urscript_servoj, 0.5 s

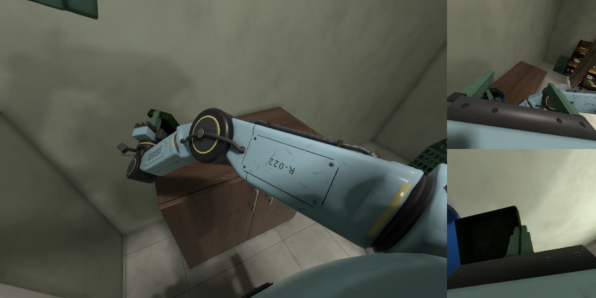R joints 85 -17 -143 48 -165 91 26, 666 -25 997, 88 -37 31, -17 36 92, 2. L joints 79 29 -29 121 78 -78 -165, 407 35 1306, 48 -82 -31, -88 -46 -14, 110. Torso joints 259. Camera 98 -33 1298, 69 -30 -66, -40 -92 0
servoj([1.4869, -0.2982, -2.5041, 0.8309, -2.8814, 1.5892, 0.4597]) # right
rq_move(250) # right
servoj([1.3838, 0.5051, -0.5064, 2.1038, 1.3674, -1.3570, -2.8749]) # left
rq_move(0) # left
set_torso([0.259])

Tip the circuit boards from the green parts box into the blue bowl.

servoj([1.4957, -0.3100, -2.5535, 0.8424, -2.8797, 1.6080, 0.4725]) # right
rq_move(255) # right
